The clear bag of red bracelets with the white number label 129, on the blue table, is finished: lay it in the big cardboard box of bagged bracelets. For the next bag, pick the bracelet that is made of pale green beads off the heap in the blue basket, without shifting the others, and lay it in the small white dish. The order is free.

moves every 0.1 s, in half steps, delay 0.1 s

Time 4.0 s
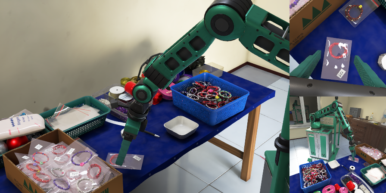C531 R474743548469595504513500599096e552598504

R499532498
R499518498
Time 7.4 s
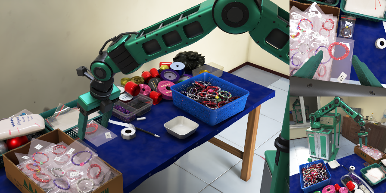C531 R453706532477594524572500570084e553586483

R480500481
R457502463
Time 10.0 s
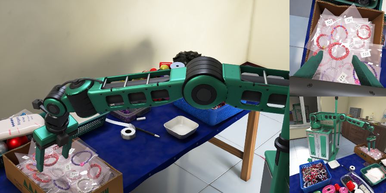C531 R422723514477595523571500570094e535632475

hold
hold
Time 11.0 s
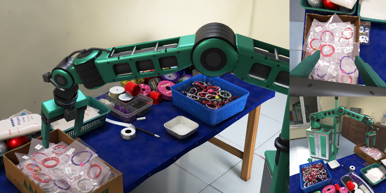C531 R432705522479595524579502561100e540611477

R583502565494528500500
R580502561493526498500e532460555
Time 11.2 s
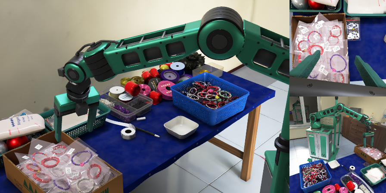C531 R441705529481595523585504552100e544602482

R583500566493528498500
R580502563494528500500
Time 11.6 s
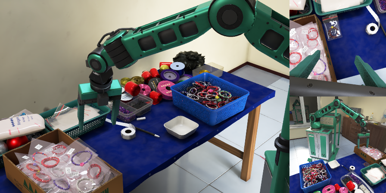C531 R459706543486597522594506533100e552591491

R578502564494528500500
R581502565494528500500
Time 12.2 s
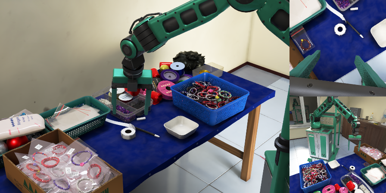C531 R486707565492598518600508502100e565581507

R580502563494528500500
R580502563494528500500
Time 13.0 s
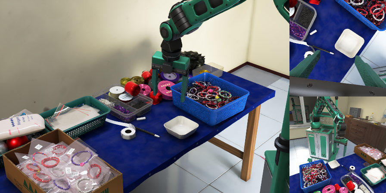C531 R521708594498599510592506461100e583577527

R581502565494526500500
R580502563496528499500
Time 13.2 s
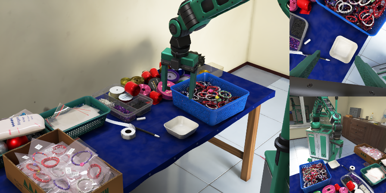C531 R530709601499600508587505451100e587577531

R580500561496528499500
R578500564494528500500
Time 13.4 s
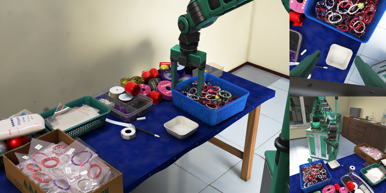C531 R539709608500600506581504442100e592578536

R578500562494526500500
R577502560494526502500
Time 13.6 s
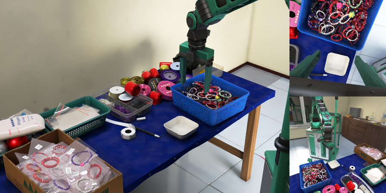C531 R547709615500600503575502434100e596579540

R563502550496522501500
R544500535497516499500
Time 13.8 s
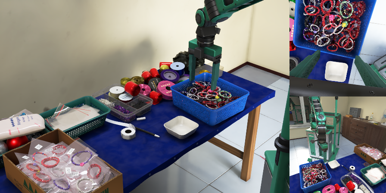C531 R556710622500600501568501427100e602581545

R524498518
R510498505500502500500
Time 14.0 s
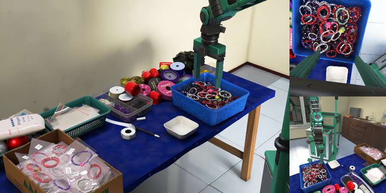C531 R560710625500600500564500423100e604583548

hold
hold
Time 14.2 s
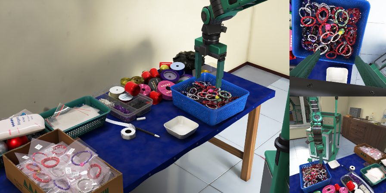C531 R560710626500600500564500423100e605583548

hold
hold
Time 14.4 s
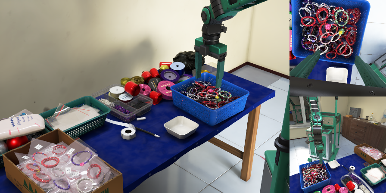C531 R560710626500600500564500423100e605583548

R516504512500500500494
R534512529500500500485
R553518542
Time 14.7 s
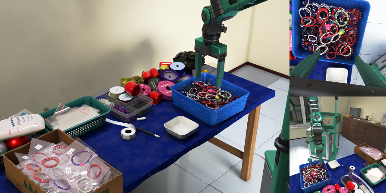C531 R561710627500600500564500423100e605583549

R559520549500500500489
R566524553
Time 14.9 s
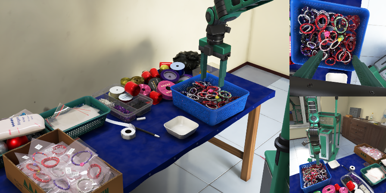C531 R567713631500600500564500423085e607586552

R562522552503500501496
R550516541
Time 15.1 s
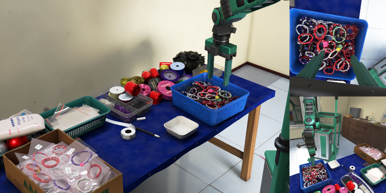C531 R574716637500600499564499423076e610589555

R536510529500500500500
R517504514
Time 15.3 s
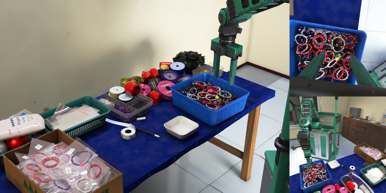C531 R580718642500600500564500423072e613592558

R505500503
R499496498
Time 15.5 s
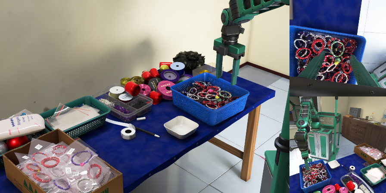C531 R582719644500600500564500423072e614594559

hold
hold
hold
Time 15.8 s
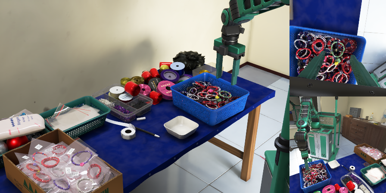C531 R582719645500600500564500423072e614594559

hold
R499496496
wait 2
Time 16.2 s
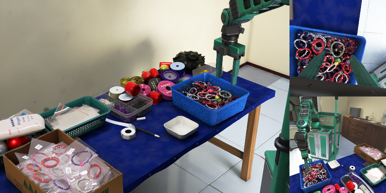C531 R582719644500600500564500423072e614594559

hold
R501510497500514500496
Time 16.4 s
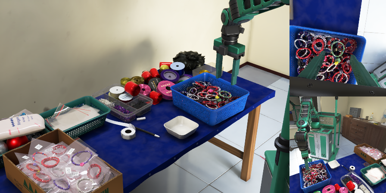C531 R582718644500600500564500423072e614594559

R502522499500528500500
R502526499500534500500
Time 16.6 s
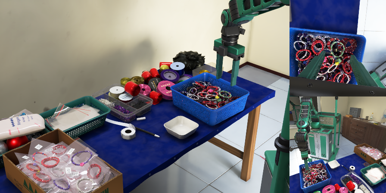C531 R582720644500600500559500419072e614594559

R502526499502536499495
R502524499502534499500
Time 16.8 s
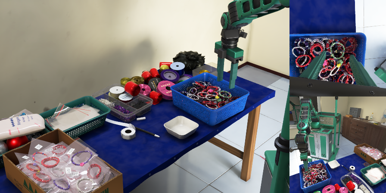C531 R582723645500600500547500412063e615597561

R504524499500532500500
R502526499500530500500
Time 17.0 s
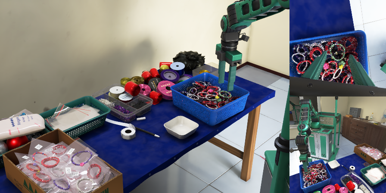C531 R582726645500600500535500406063e615598562

R502526499500528500500
R502522499500518500500
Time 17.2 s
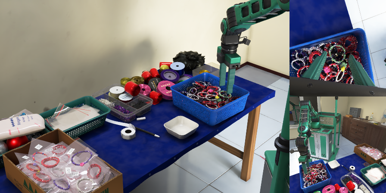C531 R582729645500600500524500403063e616601563

R502520499
R499520498
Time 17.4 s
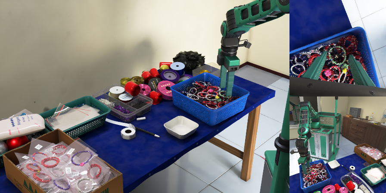C531 R583732645500600499519499402063e616603564

R501520496
R501512496
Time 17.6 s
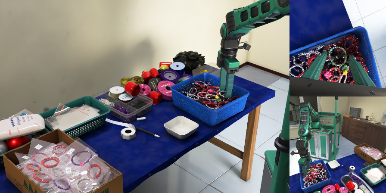C531 R583735645500600500519499402063e616605565

hold
hold
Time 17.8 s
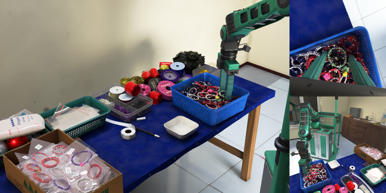C531 R583736645500600500520499402063e616606565

R499496498503500501496
hold
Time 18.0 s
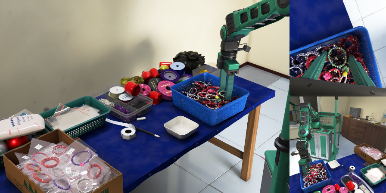C531 R583736645500600500520500402063e616606565

R501496497500500500500
R501498497500500500496
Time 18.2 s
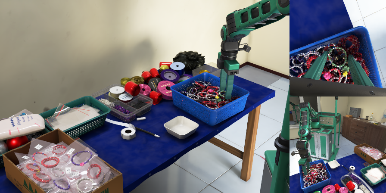C531 R583736645500600500520500402059e617605565

R499498498500500500500
R499498498500500500496
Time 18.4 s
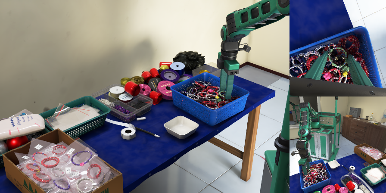C531 R583736645500600500520500402058e617605565

hold
R501498497500500500496
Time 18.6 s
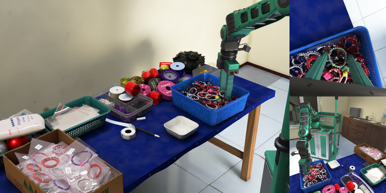C531 R583736645500600500520500402057e616605565

hold
hold
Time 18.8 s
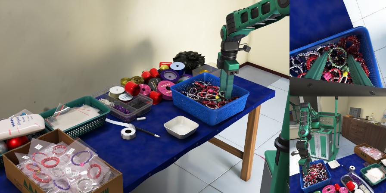C531 R583736645500600500520500402057e616605565

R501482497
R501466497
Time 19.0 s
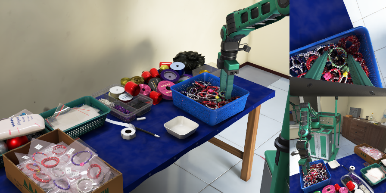C531 R583736645500600500520500402057e616605565

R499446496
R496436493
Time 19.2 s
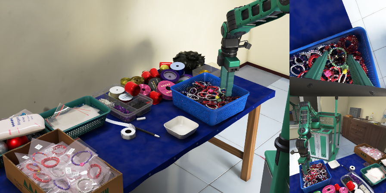C531 R583731645500600500520500402058e617603564

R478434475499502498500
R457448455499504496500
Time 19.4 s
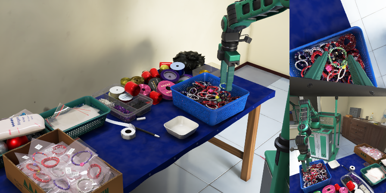C531 R582724644500600500519500402058e617599563

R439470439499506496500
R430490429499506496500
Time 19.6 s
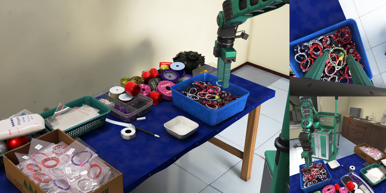C531 R576719639501600500518500402058e615594559

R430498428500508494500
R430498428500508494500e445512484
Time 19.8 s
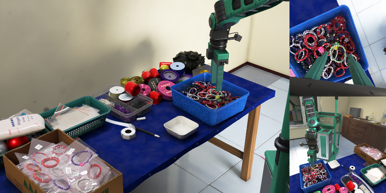C531 R568719631503600500515499401058e611591556

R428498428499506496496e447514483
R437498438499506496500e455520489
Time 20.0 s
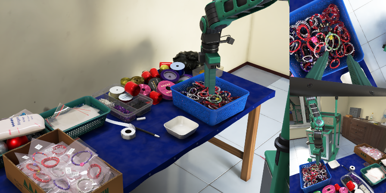C531 R560719623505600500512499401053e606589553

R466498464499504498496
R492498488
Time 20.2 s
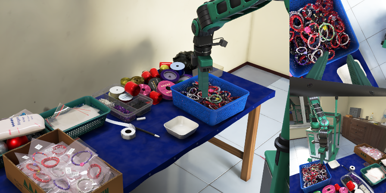C531 R554719617506600499510499401053e601588550

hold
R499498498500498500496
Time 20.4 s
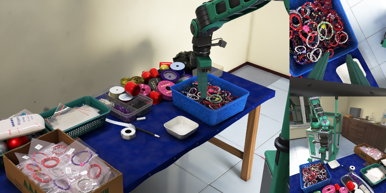C531 R554719617506600499510499400049e601588550

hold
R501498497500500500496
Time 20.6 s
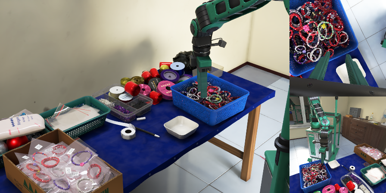C531 R554719617506600499510499401045e600588550

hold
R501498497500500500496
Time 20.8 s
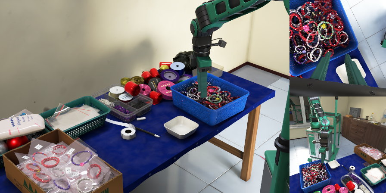C531 R554719617506600499510498401042e600588550

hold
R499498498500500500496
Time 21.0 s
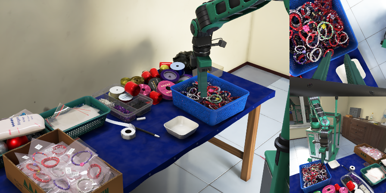C531 R554719617506600499510498401038e600588550

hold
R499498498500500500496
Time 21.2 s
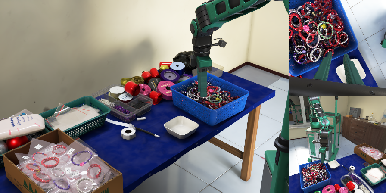C531 R554719617506600499510498401034e600588550

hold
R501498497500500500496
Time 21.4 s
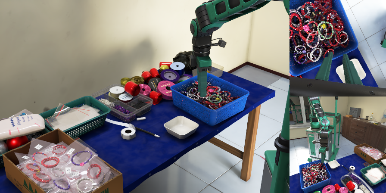C531 R554719617506600499510498401030e600588550

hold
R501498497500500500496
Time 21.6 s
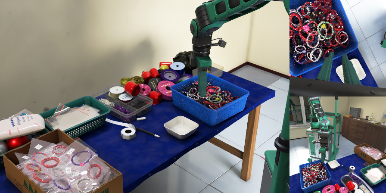C531 R554719617507600499510498401026e600588550

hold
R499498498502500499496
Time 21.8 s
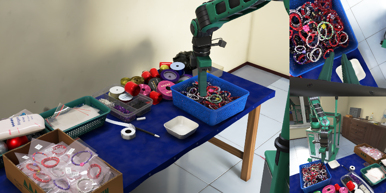C531 R554719617507600499510498401022e600588550

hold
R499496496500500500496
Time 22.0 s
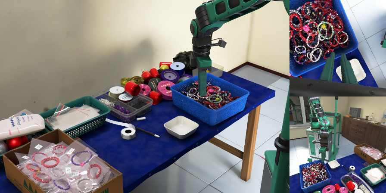C531 R554719617507600500510499401018e600588550

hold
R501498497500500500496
